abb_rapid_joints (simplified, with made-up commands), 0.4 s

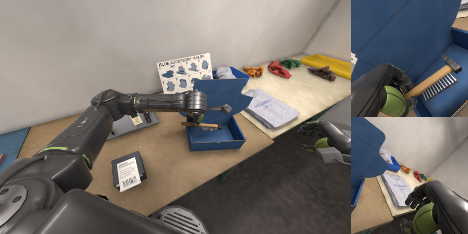R joints 15 45 11 141 38 -90 28, 437 -307 249, 41 0 -91, 91 0 41, 29, tips 15 25 124, 21 69 125, 4 69 125, -12 69 121, -27 71 109. L joints 77 26 -81 107 46 -93 86, 493 43 138, -6 -5 -100, -99 -14 7, 12, tips 16 -36 122, 22 -63 125, 4 -63 124, -12 -63 122, -28 -61 110. Torso joints 415. Base. Head 18 46. Camera 100 23 585, 66 21 -72, 31 -95 0
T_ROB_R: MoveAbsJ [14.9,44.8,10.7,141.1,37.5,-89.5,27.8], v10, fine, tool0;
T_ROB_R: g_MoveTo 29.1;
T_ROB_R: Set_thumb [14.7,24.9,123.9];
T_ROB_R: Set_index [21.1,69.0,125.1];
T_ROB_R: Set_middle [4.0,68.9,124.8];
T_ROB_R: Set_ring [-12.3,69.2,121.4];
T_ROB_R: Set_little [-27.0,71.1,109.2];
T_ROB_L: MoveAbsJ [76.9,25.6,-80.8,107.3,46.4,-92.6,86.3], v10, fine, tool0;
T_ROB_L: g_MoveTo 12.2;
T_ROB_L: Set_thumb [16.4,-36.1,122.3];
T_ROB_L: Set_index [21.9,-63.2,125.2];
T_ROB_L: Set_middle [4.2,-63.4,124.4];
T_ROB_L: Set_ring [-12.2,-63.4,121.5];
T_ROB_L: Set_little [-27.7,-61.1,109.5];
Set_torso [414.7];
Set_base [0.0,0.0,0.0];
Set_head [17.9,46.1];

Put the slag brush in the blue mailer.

T_ROB_R: MoveAbsJ [14.9,44.8,10.5,141.3,37.4,-89.6,27.9], v10, fine, tool0;
T_ROB_R: g_MoveTo 29.7;
T_ROB_R: Set_thumb [14.9,25.3,123.7];
T_ROB_R: Set_index [21.4,69.0,124.8];
T_ROB_R: Set_middle [4.0,68.9,124.9];
T_ROB_R: Set_ring [-12.3,69.7,121.5];
T_ROB_R: Set_little [-26.9,70.6,109.1];
T_ROB_L: MoveAbsJ [75.6,7.0,-82.7,84.7,46.3,-96.9,89.2], v300, fine, tool0;
T_ROB_L: g_MoveTo 0.0;
T_ROB_L: Set_thumb [17.5,-59.2,112.1];
T_ROB_L: Set_index [19.7,-46.6,118.8];
T_ROB_L: Set_middle [3.8,-57.2,121.9];
T_ROB_L: Set_ring [-11.7,-60.8,120.7];
Set_base [0.0,-0.2,0.0];
